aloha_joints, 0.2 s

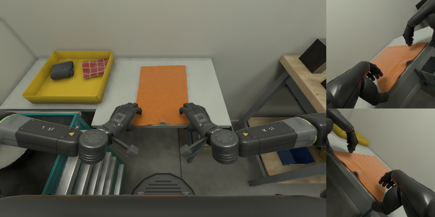R joints 68 49 -111 140 -13 -74 94, 354 -93 24, 38 14 -92, 86 31 40, 53, tips 15 13 124, 21 81 126, 4 81 126, -13 81 121, -28 84 109. L joints 75 53 -119 141 -15 -71 99, 353 113 28, 38 -14 -91, -86 32 -41, 47, tips 15 -16 125, 21 -78 126, 4 -78 125, -13 -78 121, -27 -80 109. Torso joints 330. Base. Head 0 55. Camera 71 0 529, 56 0 -83, 0 -100 0
[1.306, 0.921, -2.083, 2.469, -0.261, -1.242, 1.724, 0.49, 0.015, -0.016, 0.125, 0.021, -0.078, 0.126, 0.004, -0.078, 0.125, -0.013, -0.078, 0.121, -0.027, -0.080, 0.109, 1.179, 0.858, -1.944, 2.444, -0.229, -1.298, 1.647, 0.55, 0.015, 0.013, 0.124, 0.021, 0.081, 0.126, 0.004, 0.081, 0.126, -0.013, 0.081, 0.121, -0.028, 0.084, 0.109, 0.330, 0.000, 0.000, 0.000, 0.001, 0.960]

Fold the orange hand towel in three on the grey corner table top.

[1.292, 0.919, -2.087, 2.462, -0.276, -1.241, 1.726, 0.49, 0.015, -0.016, 0.125, 0.021, -0.077, 0.126, 0.004, -0.078, 0.125, -0.013, -0.078, 0.121, -0.027, -0.080, 0.109, 1.173, 0.857, -1.946, 2.440, -0.236, -1.296, 1.647, 0.56, 0.015, 0.013, 0.124, 0.021, 0.081, 0.126, 0.004, 0.081, 0.125, -0.013, 0.082, 0.121, -0.028, 0.084, 0.109, 0.330, 0.000, 0.000, 0.000, 0.001, 0.959]
